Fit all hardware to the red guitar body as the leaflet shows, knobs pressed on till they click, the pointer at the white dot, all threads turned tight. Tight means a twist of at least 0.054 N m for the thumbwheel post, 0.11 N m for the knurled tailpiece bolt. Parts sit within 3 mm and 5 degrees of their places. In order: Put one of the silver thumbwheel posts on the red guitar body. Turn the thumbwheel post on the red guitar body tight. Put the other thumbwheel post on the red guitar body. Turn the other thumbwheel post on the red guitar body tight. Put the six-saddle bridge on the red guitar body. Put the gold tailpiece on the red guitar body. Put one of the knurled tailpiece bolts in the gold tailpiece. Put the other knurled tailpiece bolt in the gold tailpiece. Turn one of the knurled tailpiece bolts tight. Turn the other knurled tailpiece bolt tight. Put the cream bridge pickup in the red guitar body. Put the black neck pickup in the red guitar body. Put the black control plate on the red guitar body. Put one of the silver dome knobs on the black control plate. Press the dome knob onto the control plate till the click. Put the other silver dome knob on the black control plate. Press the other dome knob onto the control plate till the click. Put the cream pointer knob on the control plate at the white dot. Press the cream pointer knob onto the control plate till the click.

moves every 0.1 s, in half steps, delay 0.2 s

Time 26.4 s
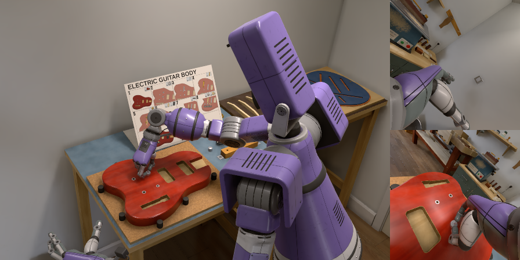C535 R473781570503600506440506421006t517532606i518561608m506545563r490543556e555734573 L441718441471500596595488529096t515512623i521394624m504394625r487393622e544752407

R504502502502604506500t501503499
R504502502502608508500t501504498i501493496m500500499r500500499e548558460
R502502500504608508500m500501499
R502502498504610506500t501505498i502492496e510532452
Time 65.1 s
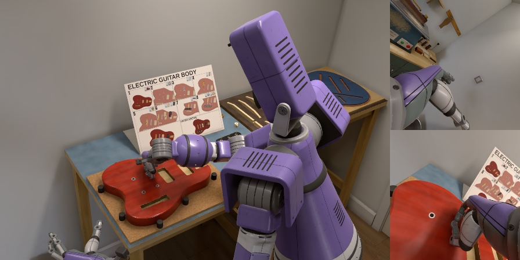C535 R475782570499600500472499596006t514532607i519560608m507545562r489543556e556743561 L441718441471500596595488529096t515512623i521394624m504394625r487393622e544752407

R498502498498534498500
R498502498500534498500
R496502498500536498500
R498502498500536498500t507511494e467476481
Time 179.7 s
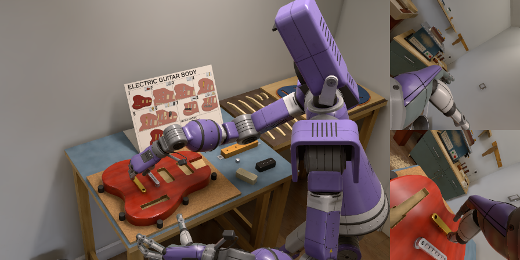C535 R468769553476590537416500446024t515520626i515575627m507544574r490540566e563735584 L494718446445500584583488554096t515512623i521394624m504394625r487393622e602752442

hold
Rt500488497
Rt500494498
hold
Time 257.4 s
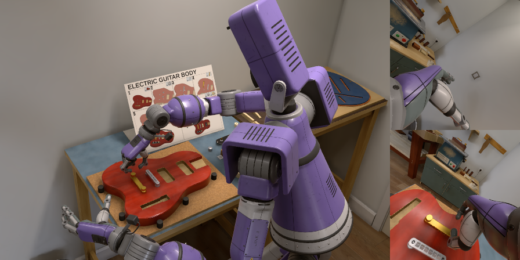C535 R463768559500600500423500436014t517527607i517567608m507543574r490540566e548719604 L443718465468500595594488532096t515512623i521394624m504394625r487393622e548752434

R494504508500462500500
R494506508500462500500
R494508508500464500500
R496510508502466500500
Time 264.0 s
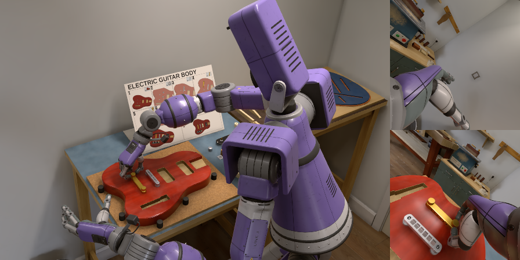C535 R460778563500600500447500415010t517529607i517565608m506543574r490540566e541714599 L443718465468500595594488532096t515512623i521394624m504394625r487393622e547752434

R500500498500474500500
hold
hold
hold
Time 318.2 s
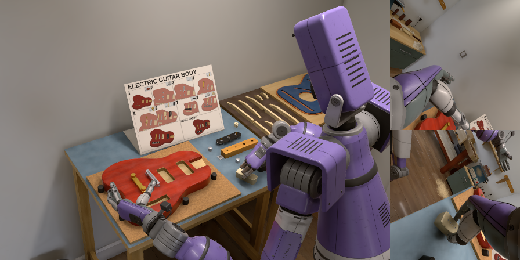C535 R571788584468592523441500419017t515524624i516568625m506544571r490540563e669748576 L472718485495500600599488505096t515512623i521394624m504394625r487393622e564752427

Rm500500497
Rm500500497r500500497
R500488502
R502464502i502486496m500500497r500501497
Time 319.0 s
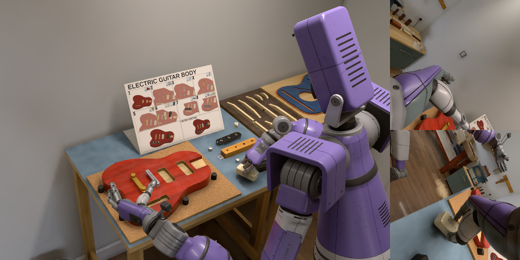C535 R569779583468592524440500420017t515524624i515568625m506544565r490541557e664747578 L472718485495500600599488505096t515512623i521394624m504394625r487393622e564752427

R409464482500512500500m500501499r500502499
R405470482500514500500
R403476480500514500500
R401480480500514500500
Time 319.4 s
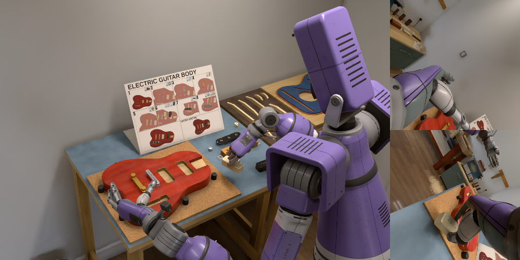C535 R550770580471592526433500426018t515524624i515568625m506544563r490542556e643748579 L472718485495500600599488505096t515512623i521394624m504394625r487393622e564752427

R401482480502514502500
R401484480502514502500
R403488480500512502500e420462501
R399492480500514502500e420452507
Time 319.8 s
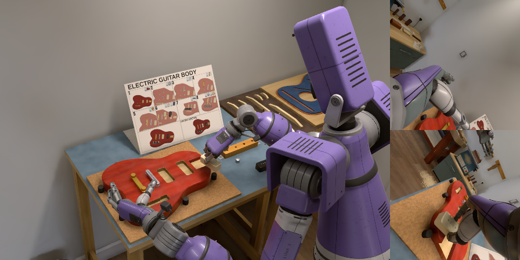C535 R528765576474592530426500433018t515524624i515568625m506545563r490543556e622745575 L472718485495500600599488505096t515512623i521394624m504394625r487393622e564752427

R401496482500514502500e419458484
R403500480500514502500
R411506480500510502500e425458465
R423518483500506502500e437452477
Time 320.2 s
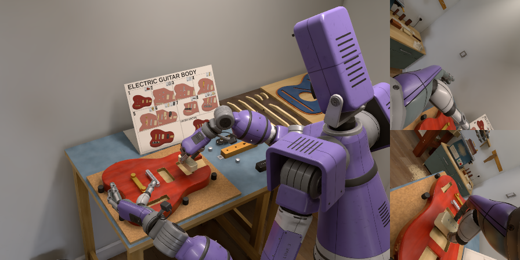C535 R506764572477592532419500441018t515524624i515568625m506545563r490543556e604735572 L472718485495500600599488505096t515512623i521394624m504394625r487393622e564752427

R444528490500504502500e458460490
R476538497e484480499
R496534502e500496504
R502516504e504502504
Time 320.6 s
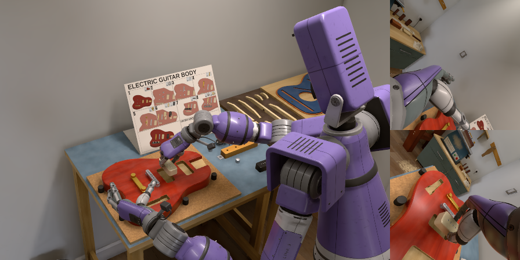C535 R491770569479592533416500445018t515524624i515568625m506545563r490543556e594727569 L472718485495500600599488505096t515512623i521394624m504394625r487393622e564752427

Re502502502
hold
hold
hold
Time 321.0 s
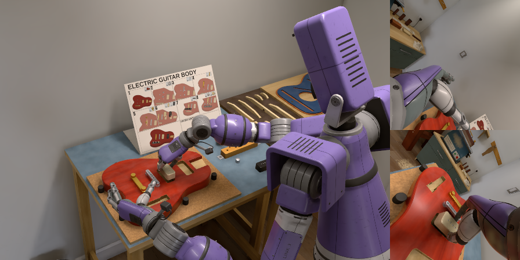C535 R491772569478592533416500445018t515524624i515568625m506545563r490543556e594727570 L472718485495500600599488505096t515512623i521394624m504394625r487393622e564752427

hold
R500500500
Rt500514497
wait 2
R500502498502500500500
R498506498
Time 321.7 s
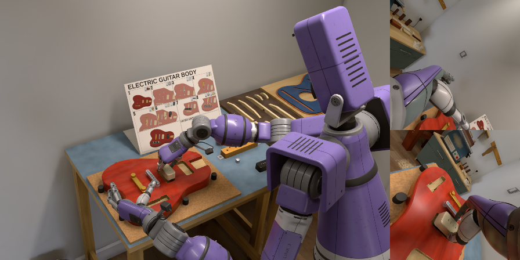C535 R491772569478592533416500445018t515523624i515568625m506545563r490543556e594727570 L472718485495500600599488505096t515512623i521394624m504394625r487393622e564752427

R498510496e498494504
R500508498e498492510
R500504502e500494508
R500504500e500494506
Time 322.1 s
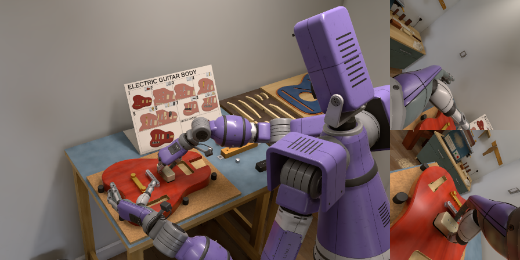C535 R491773569478592534416500445018t515523624i515568625m506545563r490543556e594726570 L472718485495500600599488505096t515512623i521394624m504394625r487393622e564752427

R500504500e500494506
R502506500e500494506
R502506500e500494506
R500506500e498494504
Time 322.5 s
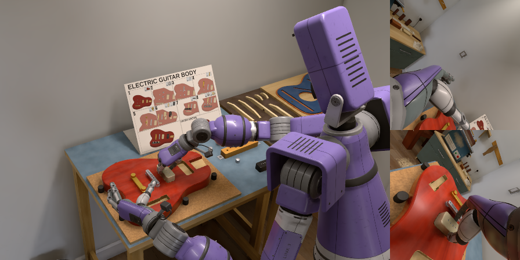C535 R491775569478592534416500445018t515523624i515568625m506545563r490543556e594725571 L472718485495500600599488505096t515512623i521394624m504394625r487393622e564752427

R500510500e498496504
R500510500e498496504
R500508500e498494504
R500508500e498494502
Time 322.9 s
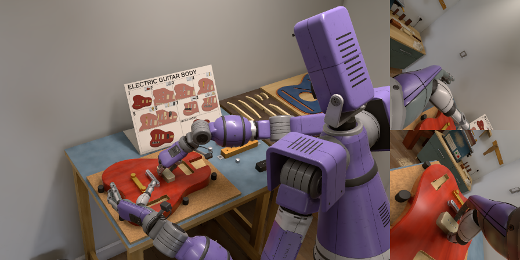C535 R491777569478592534416500445018t515523624i515568625m506545563r490543556e594724572 L472718485495500600599488505096t515512623i521394624m504394625r487393622e564752427

R500508500e498496502
hold
R500500500
hold
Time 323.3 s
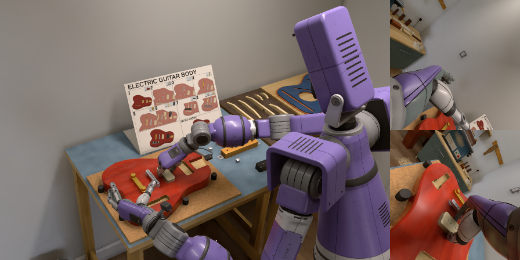C535 R491778569478592534416500445018t515523624i515568625m506545563r490543556e594723573 L472718485495500600599488505096t515512623i521394624m504394625r487393622e564752427

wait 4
Rt501513497i502488497
Rt501506499i501495499
Rt500499500i500501500
hold
Rt500498500i500502500
Rt500498500i500502500
Rt500496500i500504500
Rt500496500i500505500m500499505r500498504
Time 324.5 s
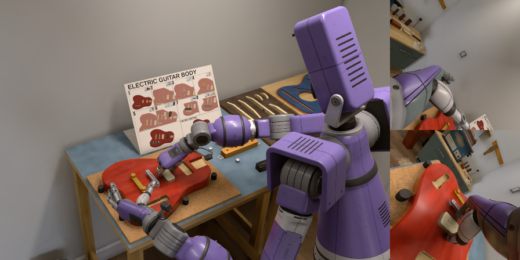C535 R491778569478592534416500445021t515521624i515570625m506545563r490543556e594723573 L472718485495500600599488505096t515512623i521394624m504394625r487393622e564752427

Rt500498500i500506500m500498507r500497506
Ri500505500m500499509r500498507
Rm500500506r500499506
Rm500501504r500500504
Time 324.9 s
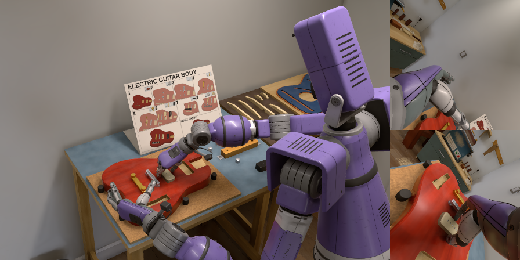C535 R491778569478592534416500445027t514518624i515576625m506543570r490541561e594723573 L472718485495500600599488505096t515512623i521394624m504394625r487393622e564752427

Ri500502500m500500503r500500503
Rt501505499i500497500m500500501r500500501
Rt501510498i501491499m500500498r500500498
Rt501513498i501487499m500500497r500500497
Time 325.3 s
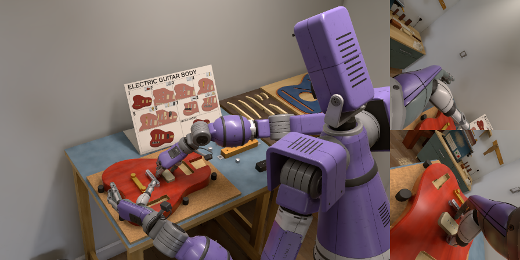C535 R491778569478592534416500445025t515520624i515577625m506543574r490540565e593723573 L472718485495500600599488505096t515512623i521394624m504394625r487393622e564752427

R506484502t501508499i501492499r500500498
R512462505t500499500i500501500m500500501r500500501
R535458514500510500500t499492501i499506500m500500502r500500503
R563472523500524498500t499490501i499507501m500500503
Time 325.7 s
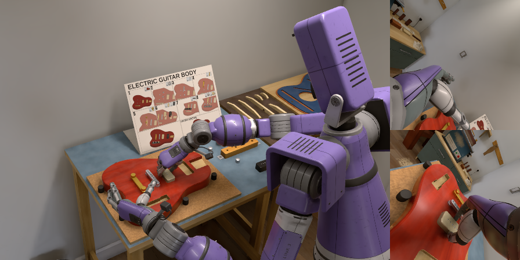C535 R493772570478592534416500446017t516525623i516571625m506543572r490540564e595723575 L472718485495499600599488505096t515512623i521394624m504394625r487393622e564752427

R577486527500532498500
R575490525500536500500
R569494523500538500500i500501500
R569496523500538500500
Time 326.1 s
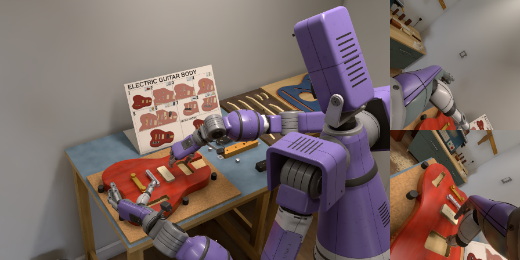C535 R508769575486592538407500464030t514516624i515578626m506543574r490540566e608727585 L472718485495500600599488505096t515512623i521394624m504394625r487393622e564752427

R571498525500538498500
R571500525500538498500
R569500525500538500500
R569502525500538500500
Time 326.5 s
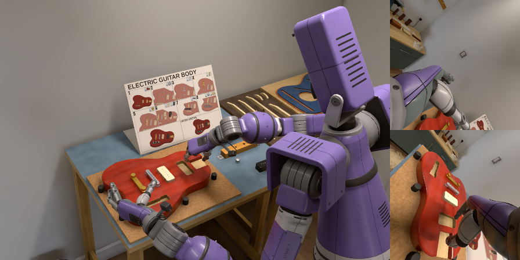C535 R525768580498592540400500495031t515515624i515578626m506543574r490540566e619732588 L472718485495499600599488505096t515512623i521394624m504394625r487393622e564752427

R571502525500538498500
R571502525500538498500
R571502527500538498500
R571504527500536498500e538506506
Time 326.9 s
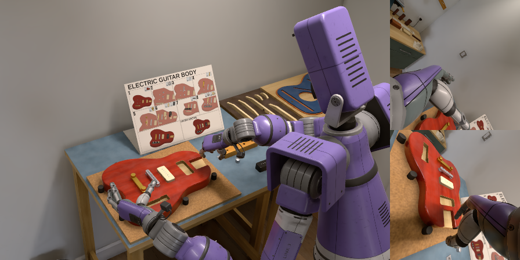C535 R539768585507592539402499520031t515515624i515578626m506543574r490540566e628736588 L472718485495499600599488505096t515512623i521394624m504394625r487393622e564752427

R569504525500536498500e536504506
R569504525500538498500
R569506525500538498500
R569506525502536498500
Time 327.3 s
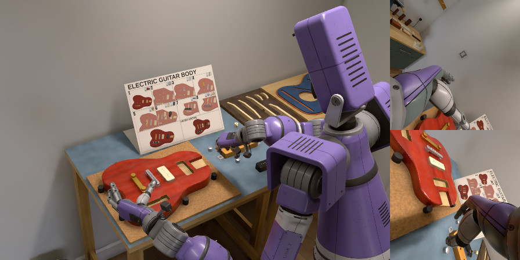C535 R557769591519592534413500549031t515515624i515578626m506543574r490540566e637738589 L472718485495500600599488505096t515512623i521394624m504394625r487393622e564752427

R571508527502538498500
R571508527500536500500
R571510527500536500500
R571512527500538498500e538500502
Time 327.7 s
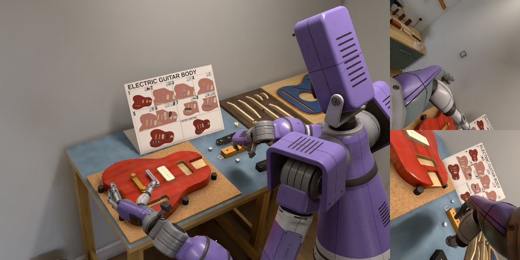C535 R570770596527592529427499569031t515515624i515578626m506543574r490540566e646740589 L472718485495500600599488505096t515512623i521394624m504394625r487393622e564752427

R571514527500534498500e542496504
R571518527500528500500
R559524523500520500500
R537530514
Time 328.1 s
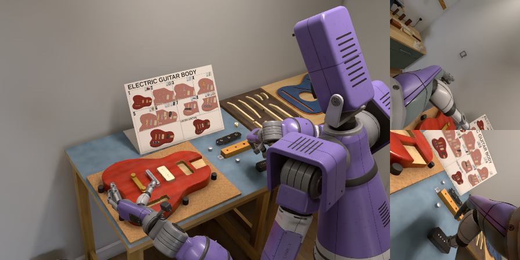C535 R587773601533592521447500585031t515515624i515578626m506543574r490540566e656739589 L472718485495500600599488505096t515512623i521394624m504394625r487393622e564752427

R520522507500502498500
R506510502
hold
hold
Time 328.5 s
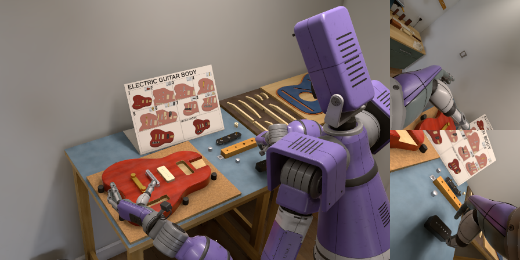C535 R592777603534592520450500587031t515515624i515578626m506543574r490540566e661739588 L472718485495500600599488505096t515512623i521394624m504394625r487393622e564752427

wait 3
R502524498
R502546496
R502548498
R500538500500498502500
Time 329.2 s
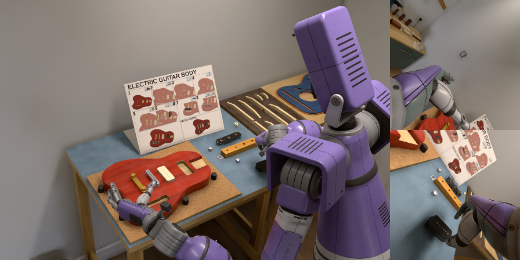C535 R592783602535592520450500587031t515515624i515578626m506543574r490540566e662741587 L472718485495500600599488505096t515512623i521394624m504394625r487393622e564752427

R500524500
hold
hold
hold
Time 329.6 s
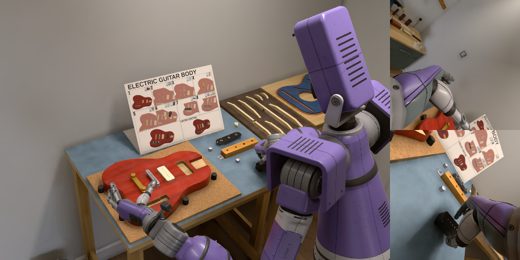C535 R592788603534592520449500586031t515515624i515578626m506543574r490540566e663742585 L472718485495500600599488505096t515512623i521394624m504394625r487393622e564752427

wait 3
Rt500506500i500494500
hold
Ri500494500
Rt500504500i500494500
Rt500504500i500494500
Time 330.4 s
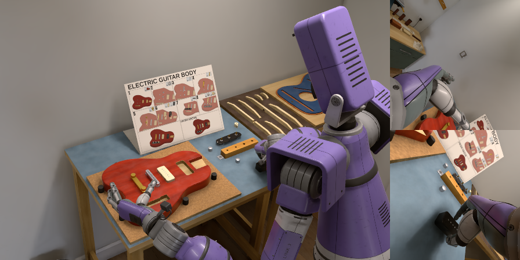C535 R592788603534592520449500586024t515520624i515574626m506543574r490540566e663742585 L472718485495500600599488505096t515512623i521394624m504394625r487393622e564752427

Rt500504500i500494500
Rt500501500i500499500
Rt501505499i501493498m500500499
Rt501511498i502488497m500500497r500500497
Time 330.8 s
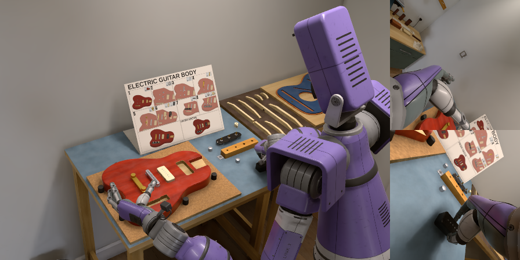C535 R592788603534592520449500586019t515522625i515569626m506543574r490540566e663742585 L472718485495500600599488505096t515512623i521394624m504394625r487393622e564752427

Rt501515496i502484495
Ri502485496m500500497r500500497
Rt501515496m500500497r500500497
Rm500500497
Rm500500497r500500497
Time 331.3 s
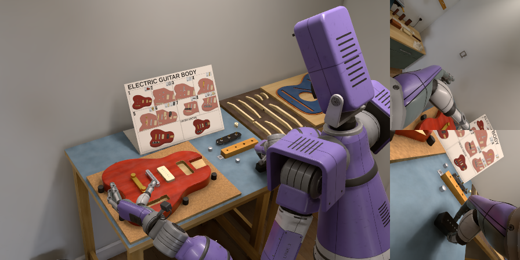C535 R592788603534592520449500586018t515523624i516568625m506543570r490541562e663742585 L472718485495500600599488505096t515512623i521394624m504394625r487393622e564752427

hold
R492488498500498500500t501515497m500500497r500501497
R478468493500492500500
R462456488500482500500m500500497r500501497e475490517
R451456486500470500500
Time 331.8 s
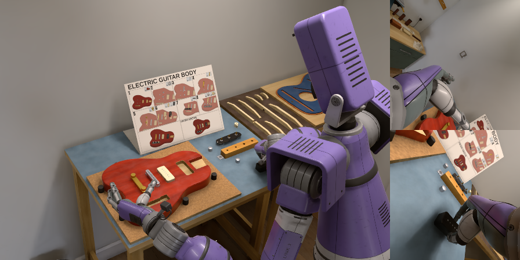C535 R591786602534592520448500586018t515523624i516568625m506543567r490541559e662741586 L472718485495500600599488505096t515512623i521394624m504394625r487393622e564752427

R445464484500464500500
R445472482500462500500m500501498r500501499
R443476482500462500500
R443478484500462500500
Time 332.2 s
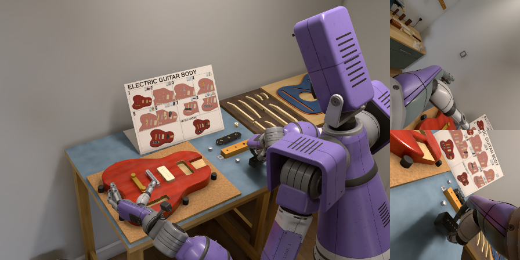C535 R580778599528592528430500572018t515523624i516568625m507543564r490542556e655739589 L472718485495500600599488505096t515512623i521394624m504394625r487393622e564752427

R441480481500462500500
R441482483500464500500
R441484483500464500500
R441486481498462502500e472484511
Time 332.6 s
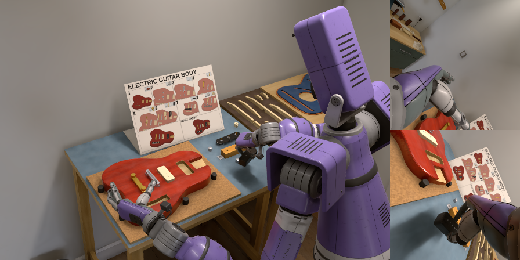C535 R567773596520592535413500549018t515523624i516568625m506544563r490543556e649738591 L472718485495500600599488505096t515512623i521394624m504394625r487393622e564752427

R441488481498462502500e472484511
R441488481500464500500e468486509
R439490481500464500500
R437490483498462502500
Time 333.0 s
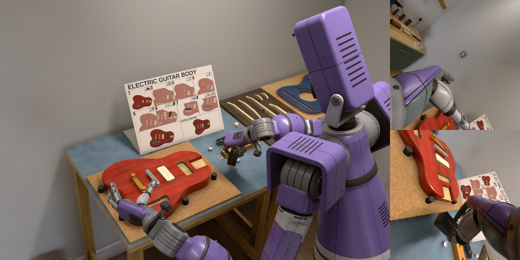C535 R553770592509592539403500522018t515523624i516568625m506544563r490543556e642735593 L472718485495500600599488505096t515512623i521394624m504394625r487393622e564752427

R441492483498462502500
R441492483500462500500
R439494481500462500500
R437494481498462502500
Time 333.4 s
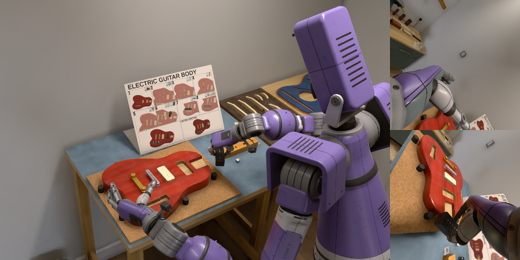C535 R538768588497592540400501490018t515523624i516568625m506544563r490543556e634731594 L472718485495500600599488505096t515512623i521394624m504394625r487393622e564752427

R439496483498464500500
R439498483500464500500
R437502483500464502500
R431506481500466502500
